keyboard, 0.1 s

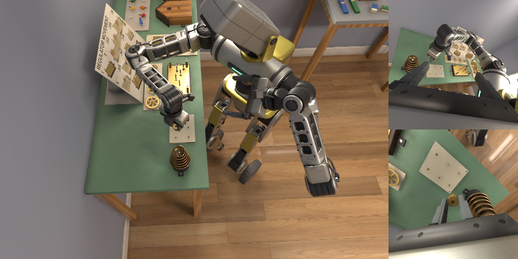R -85 969 528, 0 100 1, 81 0 -59, 26. L 116 712 500, -77 47 42, 28 -34 90, 110. Base. Camera 1118, -1 88 47, 100 1 0

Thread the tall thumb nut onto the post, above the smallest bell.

R> d1 r5 s9 q4 x18
